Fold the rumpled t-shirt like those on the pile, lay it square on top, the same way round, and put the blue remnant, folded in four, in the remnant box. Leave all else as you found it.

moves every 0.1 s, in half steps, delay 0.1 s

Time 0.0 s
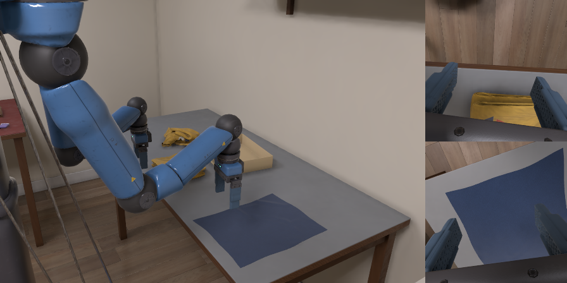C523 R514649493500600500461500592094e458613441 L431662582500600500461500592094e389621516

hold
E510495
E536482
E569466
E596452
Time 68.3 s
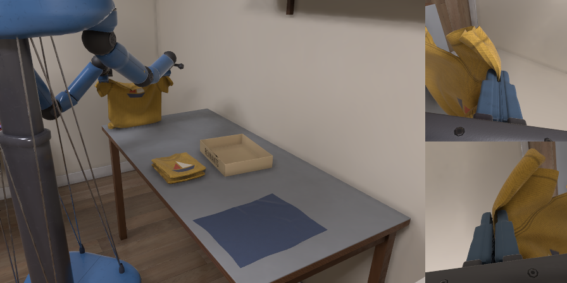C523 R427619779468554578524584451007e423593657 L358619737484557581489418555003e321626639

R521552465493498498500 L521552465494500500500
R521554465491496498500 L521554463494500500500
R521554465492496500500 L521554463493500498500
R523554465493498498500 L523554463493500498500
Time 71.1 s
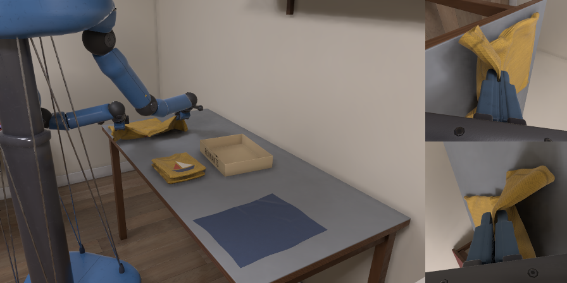C523 R453667736466564569529577443007e430616629 L385666693486565575487424563003e318630621

B492492500
B485484500
B478476500
B473471500
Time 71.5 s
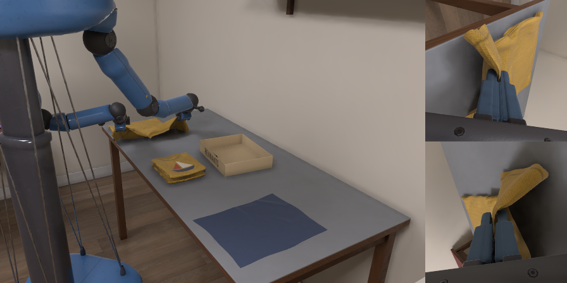C523 R457667729466564569529576443007e435616622 L389667687486565575487424564003e323630614

B471469500
L501498496 B472470501
B474473501
B478477500
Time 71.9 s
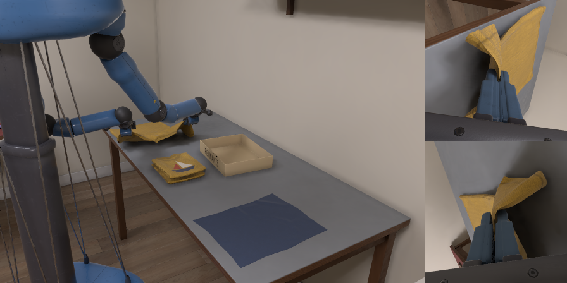C523 R468666712466564569529577443007e445616606 L399666670485564575487424563003e332630598

B485483500
R499500502 B492491500
hold
hold
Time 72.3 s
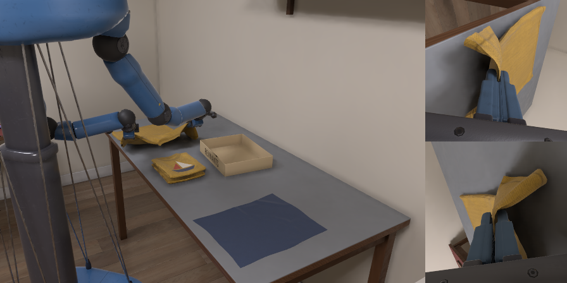C523 R472666706466564569529577443007e448616600 L403666664485564575488423563003e336630592

hold
hold
hold
hold
